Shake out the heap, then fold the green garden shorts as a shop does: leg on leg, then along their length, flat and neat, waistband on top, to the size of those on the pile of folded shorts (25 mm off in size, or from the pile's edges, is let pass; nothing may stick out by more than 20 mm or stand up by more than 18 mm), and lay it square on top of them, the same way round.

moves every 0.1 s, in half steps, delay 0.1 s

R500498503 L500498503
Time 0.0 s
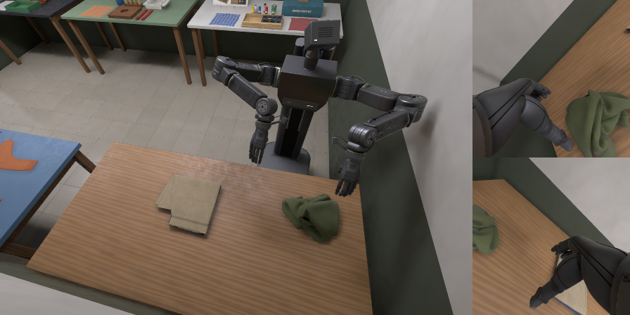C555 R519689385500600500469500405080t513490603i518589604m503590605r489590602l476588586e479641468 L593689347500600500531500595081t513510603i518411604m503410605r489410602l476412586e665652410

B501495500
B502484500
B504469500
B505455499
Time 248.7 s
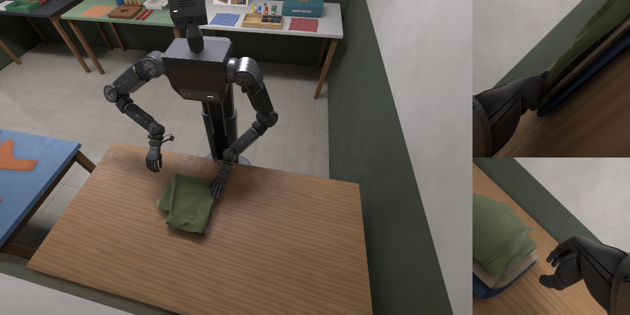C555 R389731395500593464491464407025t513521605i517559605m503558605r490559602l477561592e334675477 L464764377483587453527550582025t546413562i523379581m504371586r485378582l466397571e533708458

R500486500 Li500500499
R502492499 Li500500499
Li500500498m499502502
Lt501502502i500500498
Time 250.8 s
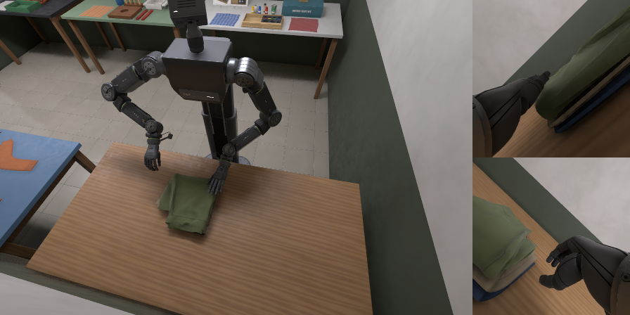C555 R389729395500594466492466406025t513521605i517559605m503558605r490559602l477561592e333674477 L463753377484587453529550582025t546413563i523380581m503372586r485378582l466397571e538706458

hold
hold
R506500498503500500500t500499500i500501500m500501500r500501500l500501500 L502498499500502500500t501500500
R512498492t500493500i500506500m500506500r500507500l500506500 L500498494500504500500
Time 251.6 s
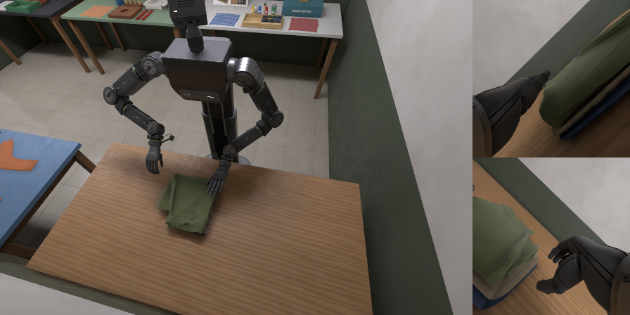C555 R394729390500595470491470405048t513510605i517570605m503570605r490570602l477570592e337679471 L463751375481587454535549580025t548413562i523380581m504372586r485378582l466397571e541704453

R554498450514502498500 L498494470503522500500
R554498450514502498500t500499500 L498494470503524500500
R553498448514502498500 L496496471501524502500
R554498450513502499500e547528427 L496498471500524500500
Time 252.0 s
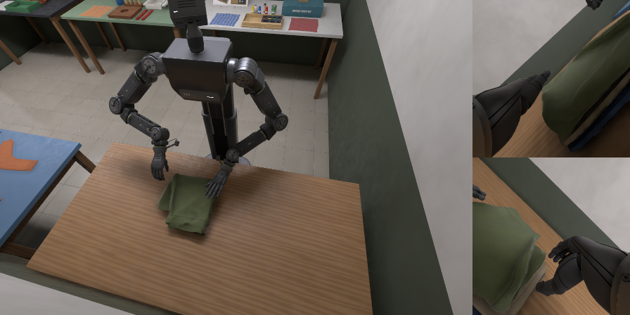C555 R403729381501598479489479403049t513508605i517571605m503571605r490571602l477573592e344686460 L462750369475588458545548575025t547413562i523380581m503372586r485378582l466397571e545701444

R554496450513502499500 L493498471500524500500t501500500
R553498451514502498500 L493500471500524500500
R553502448516504497500 L492500470501522502500t499500500
R555508447516504497500 L492506467501520502500t499500500
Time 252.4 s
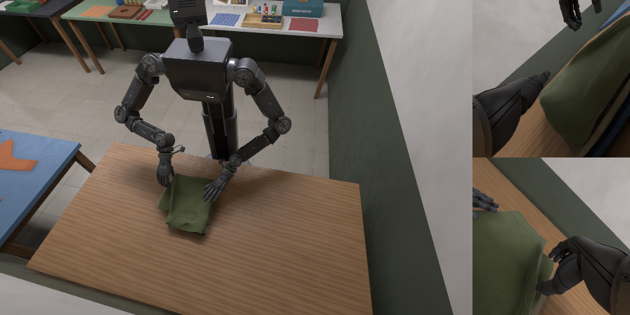C555 R412729373502599487488488402050t513508605i517571605m503571605r490571602l477573592e353690448 L461750364470588462555548568025t547413562i523380581m504372586r485378582l466397571e546698435

R555516447514504495500 L491510468500520500500
R553524451514504495500 L492516470500520500500
R547532459514504495500 L494522478500518500500
R539538469513502497500 L498528486500514500500
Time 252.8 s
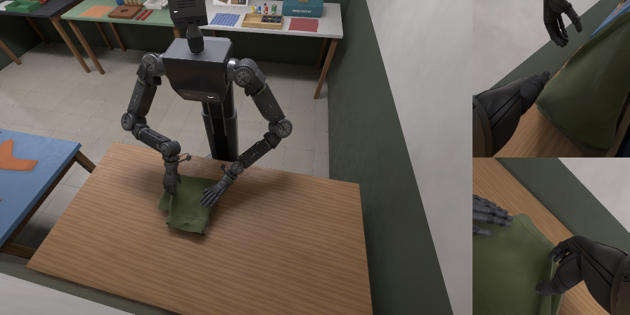C555 R421733364504600497485497401050t513508605i517571605m503571605r490571602l477573592e364693438 L459753359466588466563548561025t547413562i523380581m503372586r485378582l466397571e545696428

R527546479 L502536493
R518548487 L506540498
R512542495e517508495 L507538502
R506530498 L507528502
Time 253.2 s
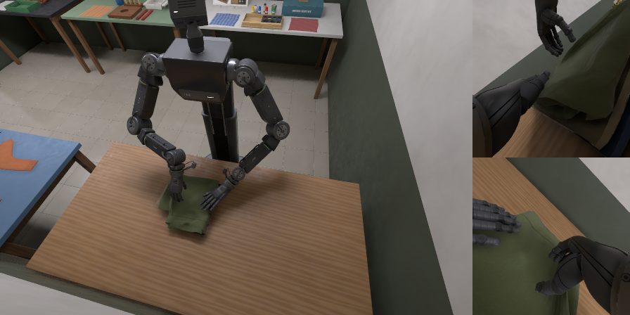C555 R425740361505600500485501401050t513508605i517571605m503571605r490571602l477573592e369694436 L460759358464588467565548559025t547413562i523380581m503372586r485378582l466397571e542698428

R503516500 L504516502
hold
hold
hold
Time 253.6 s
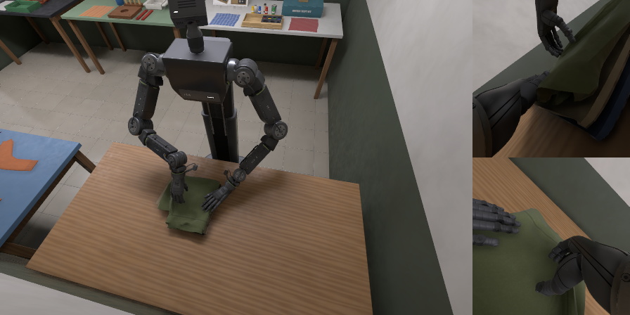C555 R425743361505600500485501401050t513508605i517571605m503571605r490571602l477573592e370695435 L461762358465588467565548559025t547413562i523380581m503372586r485378582l466397571e540700429

hold
hold
R497498503
hold
hold
R500498503
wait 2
L500502503
L500508503
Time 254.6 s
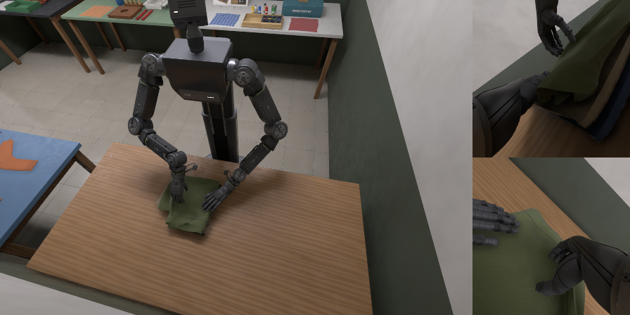C555 R425743361505600500485501401050t513508605i517571605m503571605r490571602l477573592e370695435 L461762358465588467565548559025t547413562i523380581m503372586r485378582l466397571e540700429

L500510503
L500512503
L500510503t499500500r500501501
L501512502t498500500r500501501
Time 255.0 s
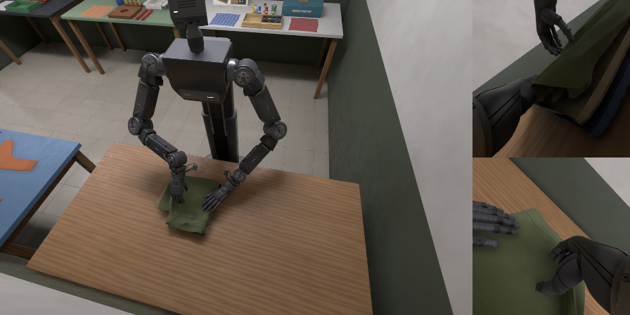C555 R425743361505600500485501401050t513508605i517571605m503571605r490571602l477573592e370695435 L461763358464588467565548559025t546413562i523380581m503372586r485377581l466397571e539701430

L500512500
Lt497499500
L500510500t496499501
L501512502r499502502
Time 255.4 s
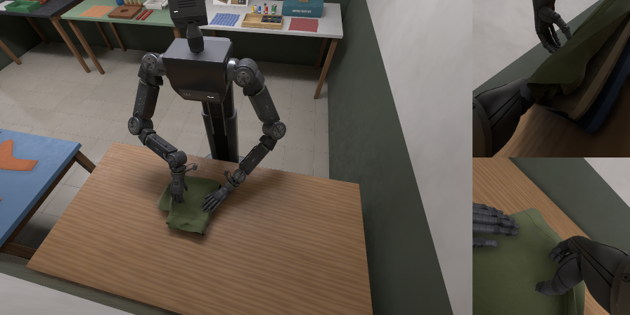C555 R425743361505600500485501401050t513508605i517571605m503571605r490571602l477573592e370695435 L461764358464587467565548559024t544412562i523379581m503371585r486377581l466397571e539702430

L500512500
L502514499t499500501
L502514499r499502502
hold
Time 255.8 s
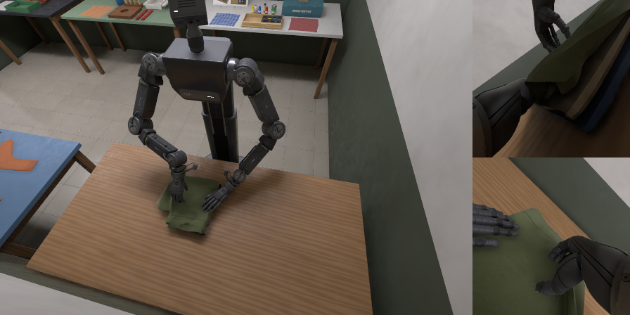C555 R425743361505600500485500401050t513508605i517571605m503571605r490571602l477573592e370695435 L460764358464587467565549559024t543411562i522379581m503371585r485378581l466397571e538702431

Lt499501501m501500501r499503503
Li500501501
hold
Lt500501502m501500500
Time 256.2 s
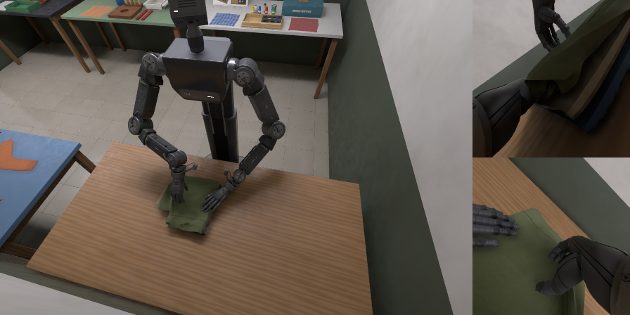C555 R425743361505600500485501401050t513508605i517571605m503571605r490571602l477573592e370695435 L460764358464587467565549559024t542412561i522379581m504370585r485378581l466397571e538702431

Lr499502503
Lm500500499
hold
L502516499i500501502
Lr499503503
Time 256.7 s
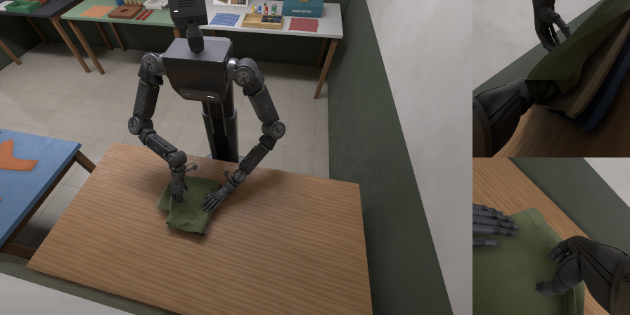C555 R425743361505600500485501401050t513508605i517571605m503571605r490571602l477573592e370695435 L460764358464587467565549559024t543412562i522379581m504371586r485378582l466397571e538702431

hold
Li501500500m500499498
Lm500499497
R499502498 Li500500499m500499497
R499506498 Li500500499m500499496
R497514500 Lt500501502m500498495
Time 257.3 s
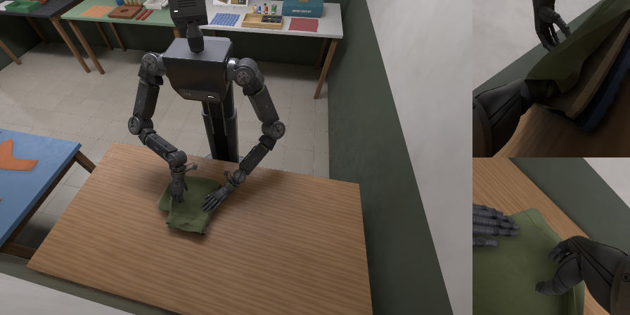C555 R425743361505600500485500401050t513508605i517571605m503571605r490571602l477573592e370695435 L460764358463587467564549559024t543412562i523379581m504370585r485378582l466397571e538702431

R496522498499502498500
R489522499 Lm500501502
R479518503 Lt498501502i500500498m500500501
R468512506 Li500500498m500501502
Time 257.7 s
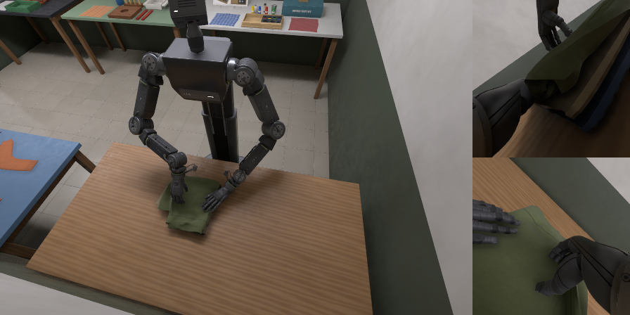C555 R424746361505600499484500401050t513508605i517571605m503571605r490571602l477573592e370696437 L460764358463587467564549559025t543412562i522379582m504370583r485378582l466397571e538702431

R463506509 Lt500501502i500499497m500501502
R460504509 Lt500501502i501499496
R458502507 Li501498495m500501502
R460502506 Li501498495
